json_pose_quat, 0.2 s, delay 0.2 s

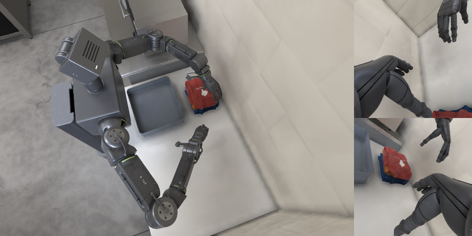R 429 -184 190, 15 17 -97, 62 75 22, 81, tips 13 -10 103, 18 88 105, 3 90 106, -11 90 102, -23 87 86. L 552 -5 266, 8 -5 -100, -41 91 -8, 81, tips 13 11 103, 18 -89 104, 3 -90 105, -11 -90 103, -24 -88 86. Base. Camera 277 -490 1208, 6 39 -92, 96 -27 -5
{"right": {"position": [0.429, -0.184, 0.190], "rotation": [0.040, 0.338, 0.935, 0.104], "gripper": 0.081, "thumb": [0.013, -0.010, 0.103], "index": [0.018, 0.088, 0.105], "middle": [0.003, 0.090, 0.106], "ring": [-0.011, 0.090, 0.102], "little": [-0.023, 0.087, 0.086]}, "left": {"position": [0.552, -0.005, 0.266], "rotation": [0.034, -0.210, 0.977, -0.033], "gripper": 0.081, "thumb": [0.013, 0.011, 0.103], "index": [0.018, -0.089, 0.104], "middle": [0.003, -0.090, 0.105], "ring": [-0.011, -0.090, 0.103], "little": [-0.024, -0.088, 0.086]}, "base": [0.000, 0.000, 0.000]}

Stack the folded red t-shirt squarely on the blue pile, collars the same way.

{"right": {"position": [0.418, -0.196, 0.203], "rotation": [0.041, 0.354, 0.929, 0.098], "thumb": [0.013, -0.010, 0.104], "index": [0.018, 0.090, 0.105], "middle": [0.003, 0.089, 0.106], "ring": [-0.010, 0.090, 0.102], "little": [-0.023, 0.088, 0.086]}, "left": {"position": [0.541, -0.005, 0.276], "rotation": [0.028, -0.215, 0.975, -0.036], "thumb": [0.013, 0.010, 0.103], "index": [0.017, -0.089, 0.104], "middle": [0.004, -0.089, 0.105]}}
